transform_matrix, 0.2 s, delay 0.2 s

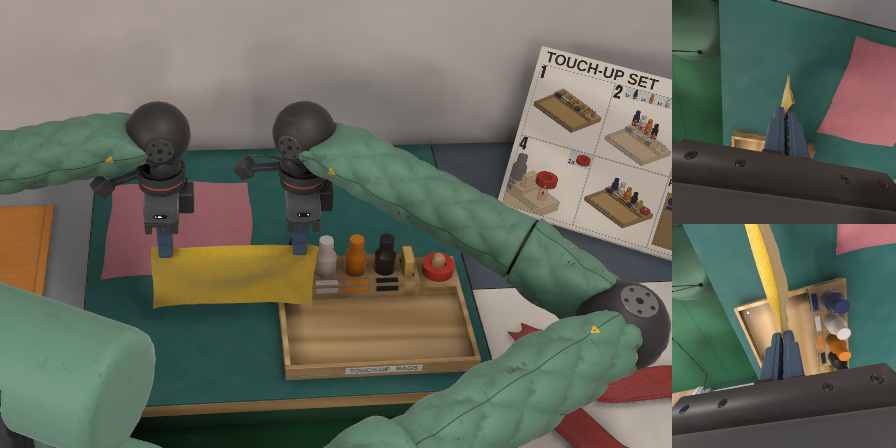R 669 -320 1001, 0 1 -100, 100 -4 0, 2. L 674 -120 1002, 0 0 -100, 100 -4 0, 2. Base. Camera -585 -182 2127, 75 -11 -65, -11 -99 5
right matrix: 0.037 0.999 0.000 0.669 0.999 -0.037 0.005 -0.320 0.005 0.000 -1.000 1.001; gripper: 0.002
left matrix: 0.037 0.999 -0.005 0.674 0.999 -0.037 0.003 -0.120 0.002 -0.005 -1.000 1.002; gripper: 0.002
base: 0.000 0.000 0.000

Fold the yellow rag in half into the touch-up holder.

right matrix: 0.025 1.000 0.004 0.684 1.000 -0.025 -0.004 -0.415 -0.004 0.004 -1.000 0.997; gripper: 0.004
left matrix: 0.028 1.000 0.000 0.686 1.000 -0.028 -0.001 -0.216 -0.001 0.000 -1.000 0.998; gripper: 0.004
base: 0.000 0.000 0.001
